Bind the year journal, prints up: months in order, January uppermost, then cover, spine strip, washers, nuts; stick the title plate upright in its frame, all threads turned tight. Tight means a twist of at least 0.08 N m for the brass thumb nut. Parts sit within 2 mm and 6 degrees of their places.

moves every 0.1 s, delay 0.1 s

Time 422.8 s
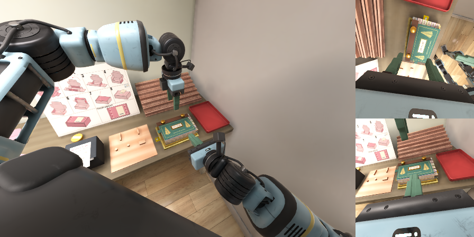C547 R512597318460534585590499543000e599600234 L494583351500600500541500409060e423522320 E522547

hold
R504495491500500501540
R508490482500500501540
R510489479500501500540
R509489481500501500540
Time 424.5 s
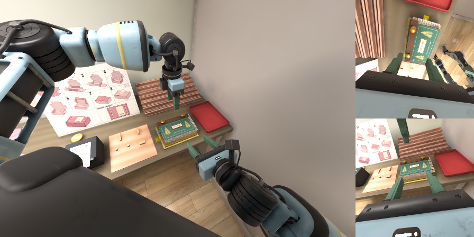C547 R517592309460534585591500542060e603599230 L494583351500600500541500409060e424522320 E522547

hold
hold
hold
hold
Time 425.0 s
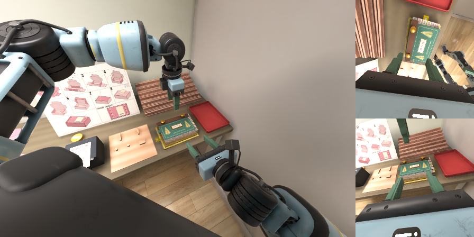C547 R516592309460534585591500542060e603599230 L494583351500600500541500409060e424522320 E522547

done
